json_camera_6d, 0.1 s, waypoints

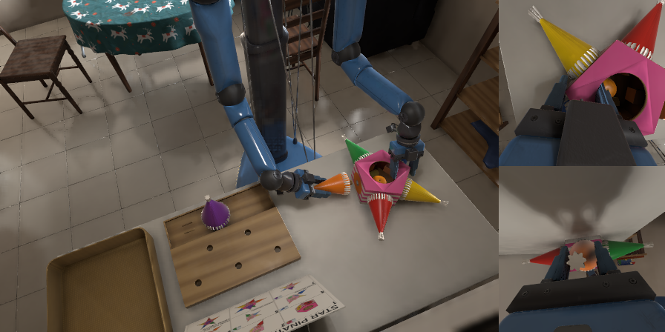R 266 78 1158, 87 15 47, -16 -81 56, 47. L 529 23 1122, 14 82 55, -99 15 2, 54. Base. Camera 1094, -10 -54 -84
{"right": {"position": [0.266, 0.078, 1.158], "rotation": [-0.466, 0.561, 0.683, -0.157, -0.813, 0.561], "gripper": 0.047}, "left": {"position": [0.529, 0.023, 1.122], "rotation": [0.069, 0.549, -0.833, -0.988, 0.155, 0.020], "gripper": 0.054}, "base": [0.000, 0.000, 0.000]}

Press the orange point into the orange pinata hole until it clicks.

{"right": {"position": [0.276, 0.079, 1.164], "rotation": [-0.447, 0.542, 0.711, -0.131, -0.826, 0.548], "gripper": 0.045}, "left": {"position": [0.528, 0.022, 1.122], "rotation": [0.074, 0.547, -0.834, -0.987, 0.160, 0.016], "gripper": 0.044}, "base": [0.000, 0.000, 0.001]}
